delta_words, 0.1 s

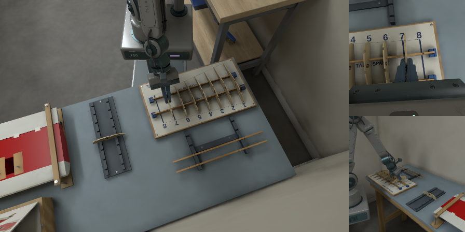R -35 779 384, 15 86 -49, -96 0 -29, 2. Base. Camera 853, -1 93 37, 100 1 0

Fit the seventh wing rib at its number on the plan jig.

R right 6 down 12 away 1 ccw 2 close 2 B500500500
